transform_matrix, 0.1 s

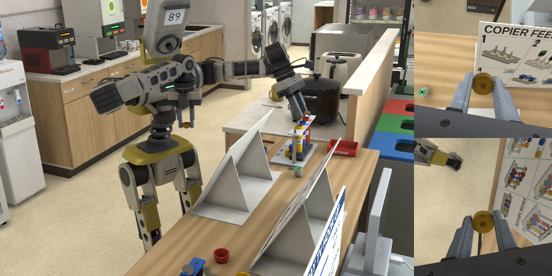R 293 -82 283, 0 0 -100, 70 72 0, 29. L 588 164 334, 46 12 -88, 26 -97 0, 29. Base. Camera 1463 -926 804, -73 58 -37, 63 77 -4
right matrix: -0.716 0.698 -0.002 0.293 0.698 0.716 0.003 -0.082 0.004 0.001 -1.000 0.283; gripper: 0.029
left matrix: 0.851 0.261 0.457 0.588 0.230 -0.965 0.124 0.164 0.473 0.000 -0.881 0.334; gripper: 0.029
base: 0.000 0.000 0.000

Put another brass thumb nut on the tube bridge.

right matrix: -0.716 0.699 -0.002 0.293 0.699 0.716 0.003 -0.081 0.004 0.001 -1.000 0.282; gripper: 0.000
left matrix: 0.851 0.261 0.456 0.588 0.230 -0.965 0.124 0.165 0.473 -0.001 -0.881 0.334; gripper: 0.019
base: 0.007 0.000 0.116
